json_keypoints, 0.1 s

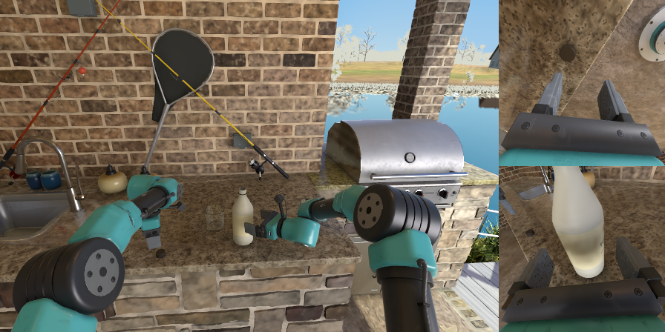R 786 -302 111, 80 59 -14, 59 -81 0, 94. L 810 50 105, 6 0 -100, -100 -2 -6, 55. Camera 58 -30 640, 88 -30 -37, -32 -95 0
{"right": {"points": [690.8, -372.4, 127.5, 752.7, -256.1, 110.7, 820.2, -347.8, 110.5]}, "left": {"points": [802.5, 51.0, 225.2, 772.6, 49.7, 103.2, 847.2, 51.3, 107.8]}}

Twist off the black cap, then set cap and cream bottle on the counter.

{"right": {"points": [670.1, -387.6, 137.5, 731.7, -271.1, 120.7, 799.4, -362.7, 120.4]}, "left": {"points": [795.7, 52.5, 233.2, 765.7, 51.1, 111.2, 840.2, 52.8, 115.7]}}
